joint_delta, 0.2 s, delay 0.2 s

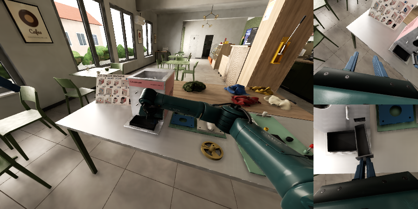R joints 80 21 -78 89 -125 96 83, 566 -94 159, 40 -15 -90, -36 -93 0, 7. L joints 147 68 -120 100 -86 76 30, 510 380 412, 64 0 -77, 0 -100 0, 43. Torso joints 378. Base. Camera 118 -18 531, 85 -18 -50, -20 -98 0

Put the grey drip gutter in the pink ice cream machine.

R498497496463491477479493 B500500500
